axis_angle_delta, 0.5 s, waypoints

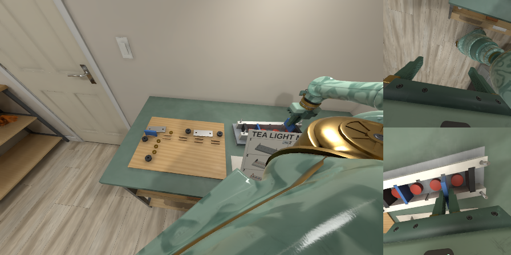R 150 -734 979, 1 0 -100, -62 -78 -1, 9. L 344 290 1197, 0 0 -100, -70 -72 0, 110. Base. Head -37 49. Camera 100 -47 1465, 53 -40 -75, -60 -80 0

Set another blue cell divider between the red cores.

right position: 0.4 0.1 -0.8; rotation: -0.07 0.84 -0.54 0.9; gripper: 0.0
left position: 0.0 0.0 0.0
base: 0.0 0.0 0.0
head: 0.1 0.0
